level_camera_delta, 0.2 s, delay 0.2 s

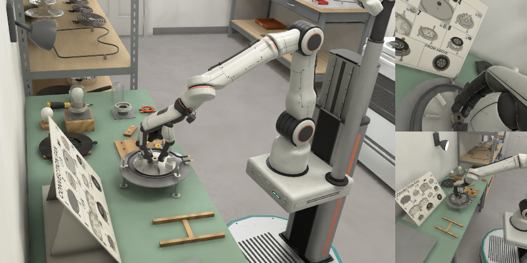R -78 810 1273, 0 100 -3, -99 1 11, 16, tips 18 49 176, 34 85 178, 9 87 178, -14 58 82, -30 58 74. Base. Camera 919, 4 48 88, 100 -8 0

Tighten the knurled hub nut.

R499501500501538500485t509533487i497483493m499483492r500502498l500500499 B500500500
